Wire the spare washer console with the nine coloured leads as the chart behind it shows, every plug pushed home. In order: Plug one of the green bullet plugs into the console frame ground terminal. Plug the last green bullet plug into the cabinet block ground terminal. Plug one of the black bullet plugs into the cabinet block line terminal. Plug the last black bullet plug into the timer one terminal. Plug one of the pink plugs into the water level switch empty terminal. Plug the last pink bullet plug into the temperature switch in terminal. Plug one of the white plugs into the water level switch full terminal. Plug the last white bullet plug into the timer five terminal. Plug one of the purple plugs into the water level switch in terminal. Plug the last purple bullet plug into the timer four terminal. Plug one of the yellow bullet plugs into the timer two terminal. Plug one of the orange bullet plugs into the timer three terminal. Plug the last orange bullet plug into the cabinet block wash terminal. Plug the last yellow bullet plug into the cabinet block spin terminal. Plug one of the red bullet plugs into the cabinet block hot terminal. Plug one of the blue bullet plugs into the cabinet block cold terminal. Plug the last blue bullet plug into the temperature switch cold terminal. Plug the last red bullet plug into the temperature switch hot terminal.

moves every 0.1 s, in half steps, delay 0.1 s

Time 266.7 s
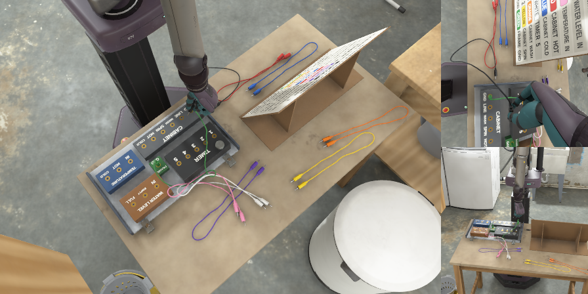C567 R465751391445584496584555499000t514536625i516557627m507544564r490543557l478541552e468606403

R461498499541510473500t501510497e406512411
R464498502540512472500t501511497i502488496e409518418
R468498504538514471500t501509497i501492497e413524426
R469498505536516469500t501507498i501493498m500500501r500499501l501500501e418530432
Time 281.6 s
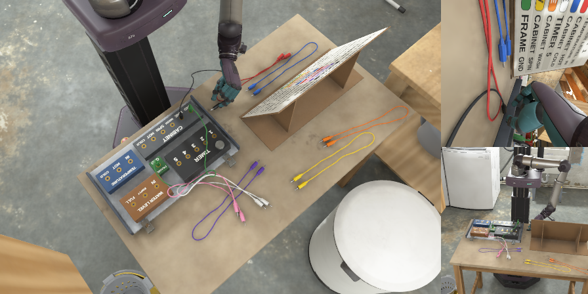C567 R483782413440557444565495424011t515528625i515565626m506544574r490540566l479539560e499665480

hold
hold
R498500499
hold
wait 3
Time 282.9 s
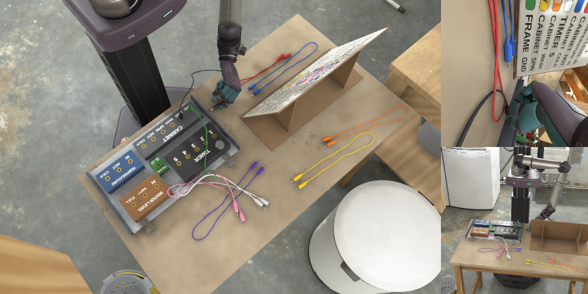C567 R483784412441557443566494425011t515528625i515565626m506544574r490540566l479539560e499667480

R499504504
R499512502
R497520500
R498520499
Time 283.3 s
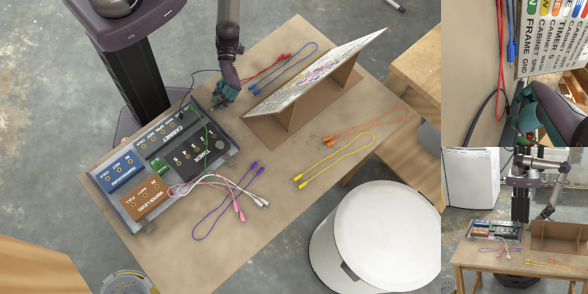C567 R483785413443557441568494427011t515528625i515565626m506544574r490540566l479539560e497668483

R498516499
R498510499
Rt503500500
Rt504505500i501494500
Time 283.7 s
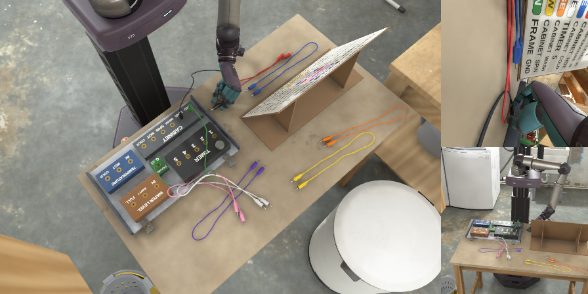C567 R483787413442557441568494427011t512529624i515565626m506544574r490540566l479539560e497671482

hold
Ri501494500
Rt503506500i501492499
Ri501491499
Rt503506500i501490499
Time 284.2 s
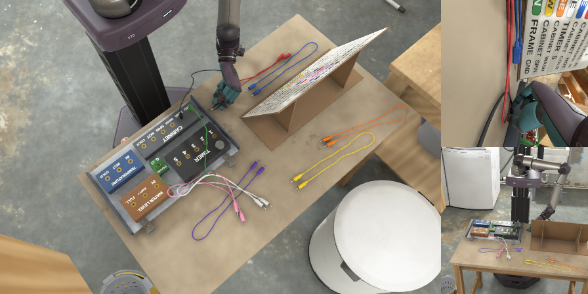C567 R483787413443557441568493427007t512532624i515563627m506544574r490540566l479539560e497671483

Rt503506500i502490499
Rt503506500i502489498
Rt503502499
Rt503506498i502487496m500500499l500500499
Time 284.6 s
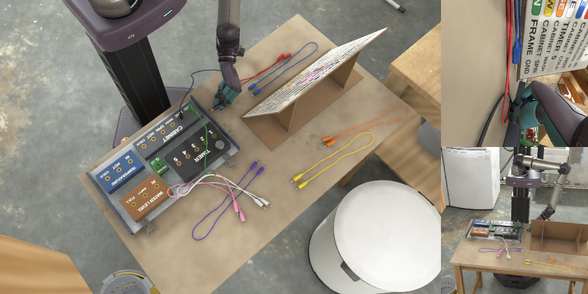C567 R483786413443556441568493427001t512537625i515561628m506544574r490540566l479539560e497671483

Rt503509497i503483495m500500497r500500497l500500497
Rl501500497
Rt503509497m500500497r500500497
Rm500500497r500500497l501501497
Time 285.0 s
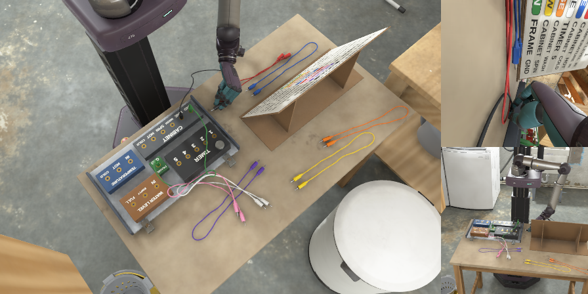C567 R483786413443556440568493427000t513537624i515560627m506544572r490540563l479539557e497671483

hold
Rm500500497r500500497l500500498
Rm500500497r500500497l500500498
hold
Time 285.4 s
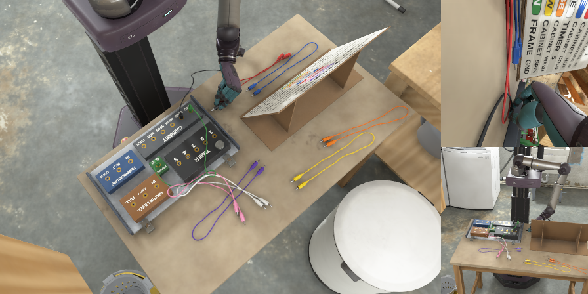C567 R483786413443556440568493427000t513538624i515560627m506544568r491540560l479539554e497671483

Rm500500497r499501498l500501498
R494496501
R497474498
R498448496t502509498m500501498r500501499l500501499
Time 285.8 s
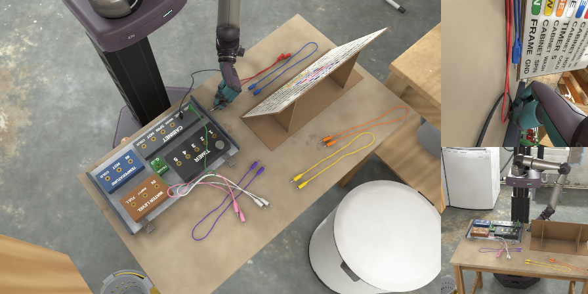C567 R483786413443557441568493427000t514537624i516558627m506544565r490540558l479540552e497671483

R501422496t501509498i502488496
R498404496t501507498i501491497m500501500r500502500l500501500e493406495
R493386495i500493498m500499502r500501501l500500502
R483376486502504501500i501493498m500499503r500500502
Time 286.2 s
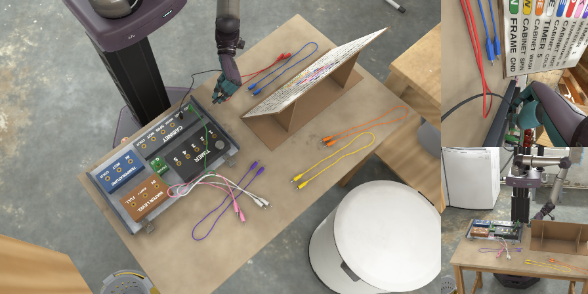C567 R483773412443557441568494427001t513534625i516556627m506545564r490542557l478541552e497660483

R470376476502510504500t501510498i501492498m500499503r500500502l501499502
R452392464504520508500t502510497i502490497
R434414451506532512500t502511497m500501500
R422434444512540514500i502489496m500501498r500501499l500500499
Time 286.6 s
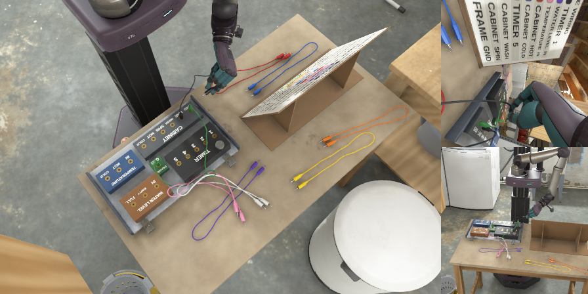C567 R478754408438557447563497423000t514535625i516557627m506544567r490542559l479541554e494639479

R412450445516544512500i501488496r500501498l500501498
R409458452520544509500m500500498r500501497e498434386
R407464461523544506500i501489497
R410466471525542503500t502510497i502490497r500500499
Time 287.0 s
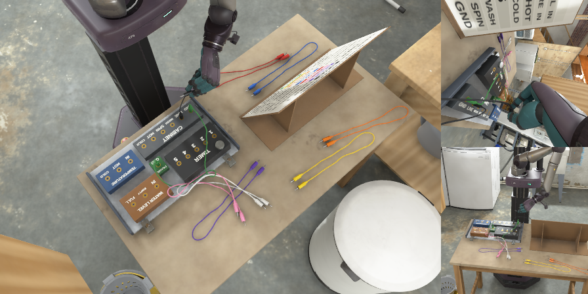C567 R463745400423556470542509410001t514535625i516557627m506545564r490543557l479541552e494626463

R416470480527540500500i502489497
R426472487529538494500t501510497i502490497
R435476495531538490500t501507498i501492498m500500501r500500501
R444478500530536485500m500499502r500499502l500499502
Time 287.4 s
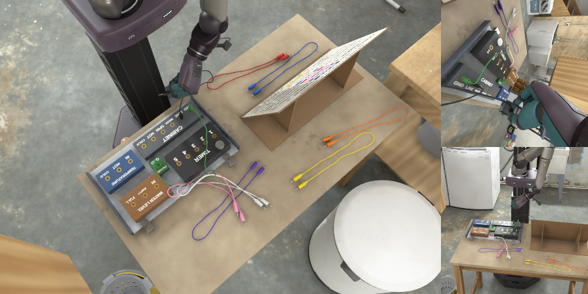C567 R450740398420560497521523405001t513535625i516557627m506545564r490543557l479542552e489616444

R452482505531532480500t502508498m500499503r500499502
R465486507530530475500t501508498r500499502
R477488508528528471500
R490492507526524467500
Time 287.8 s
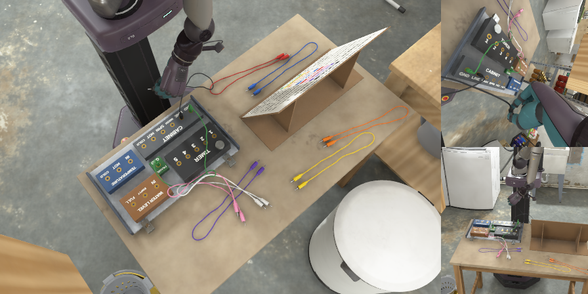C567 R443738400429567524506539408000t514535625i516557627m506544567r490541559l478540554e478605429

R501494506524522463500
R509498504521520461500
R518500498517518458500
R526504494514514456500
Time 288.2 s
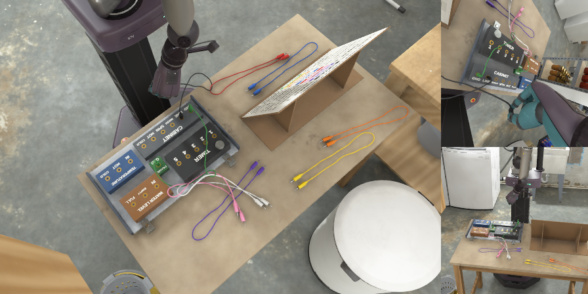C567 R444737401448575541504550414000t513535625i516557627m506544567r490541560l478540554e465597419

R533506489511512454500
R538508485507510451500
R541510480504508449500
R545512475501506450500t502510497i501492497l501500501
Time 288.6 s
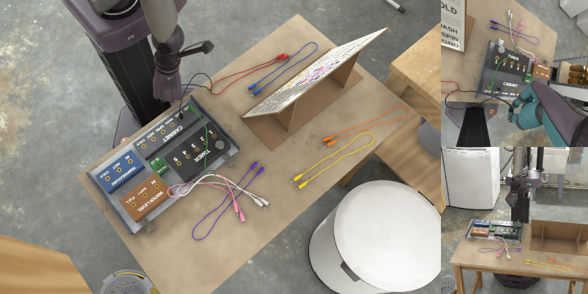C567 R451739400473583549512554416000t513535625i516557627m506544567r490541560l478540554e454594412

R547514472499504450500t502511497i501491497l501500500
R548514468493504451500m500500499r499501499
R549516466490502451500i502489497m500501498r499501498l500501498e503530448
R548518463487502452500t502512496i502488496e515540444
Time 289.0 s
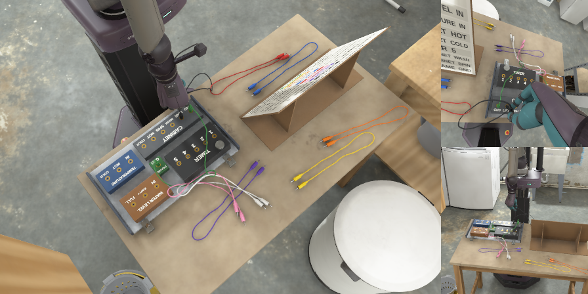C567 R460742395498588548525547415000t513535625i516557627m506544567r490542559l479541554e447596402

R547520462486500451500m500501498r500501498l500501498e521550436
R543522460483500451500m500500498r500501498
R539524459482500453500m500500498l500500499
R536524459479498453500
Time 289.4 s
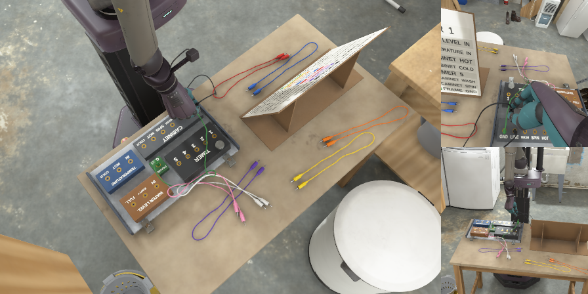C567 R470745388523588541536531412000t513536625i516557627m506545564r490543557l478542552e450603392

R531526463478498455500
R527532465476498458500
R525540469479498463500
R521554473482498473500
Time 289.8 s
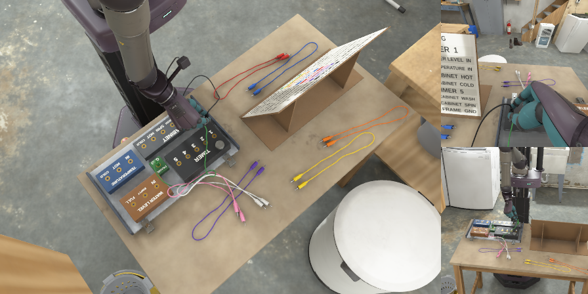C567 R476750381544584531543510410000t513536625i516557627m506545563r490543556l478542551e451617378

R514570483490500483500
R507574493t502511497i502490497
R502566497t501510497
R500546500t501507498i501493498m500500502r500499501l501500501
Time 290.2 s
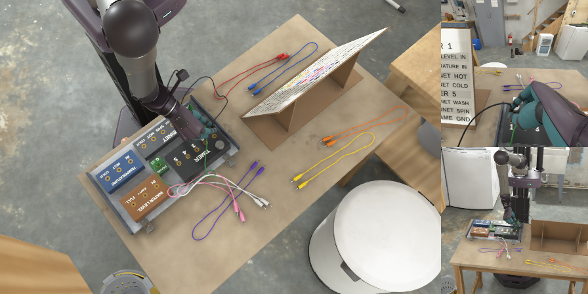C567 R479761378552581526544501410000t513536625i516557627m506545563r490543556l478542551e452635368

Rm500499503r500499502l501499502
Rm500499503r500499503
Rt502508498i501492498m500499502l500499502
R499500502
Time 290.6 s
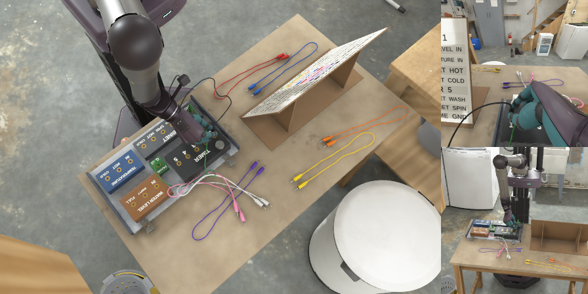C567 R479765377552581526543501410000t513535625i516557627m506544566r490542559l479541553e453642365

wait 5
R498498503
hold
hold
hold
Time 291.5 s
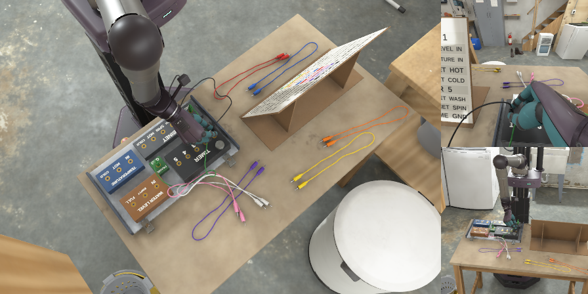C567 R479765378552581526544501410000t514535625i516557627m506544567r490542560l478540554e453642365

R502508501498500503500t501509497m500500501r500500501
R503518502494502505500t501510497i501491497
R503520502m500501500r500500499e522520503
R500516500m500501499l501500499e516516502
R497510500t502511497i502489497m500501498l501501499
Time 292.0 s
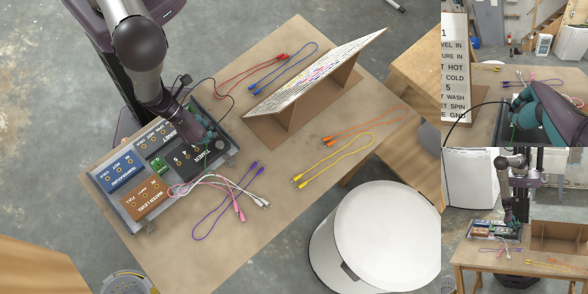C567 R480767378551583524543500410000t513536624i516557627m506544568r490542560l478540554e455644366

R497510500t501512496i502488496m500500497r500501498l500501498
Rt500514496i502486496m500500497r500501498
R499506502t500515495i502484495r500501498l500501498
Ri503483494r500501498
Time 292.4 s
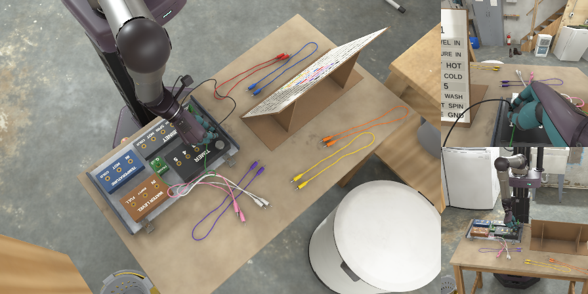C567 R480768378551583523543499410000t515537624i516557627m506545565r490542558l478541552e456645366

Ri503482494m500500499
Rt499515495
hold
hold
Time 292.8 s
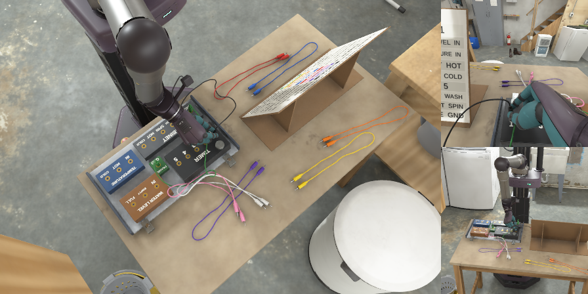C567 R480768377551583523543499410000t515537624i516557627m506545563r490543556l478542551e456645366

R498498503
R498492503
R496492502
R496494502
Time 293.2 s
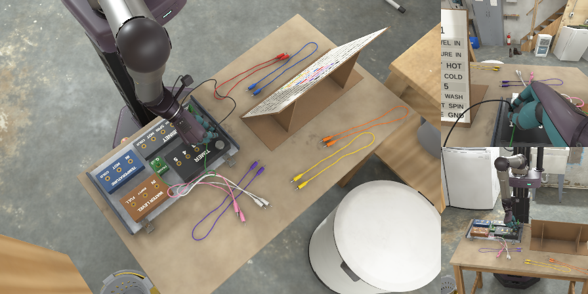C567 R479768378550583523543499410000t514537624i516557627m506545563r490543556l478542551e456645366

R496500502t501511496i502487495
R496506502t502508498i502491497
R497508500t502508498m500500501r500499501l500499501
R497508500t502511497
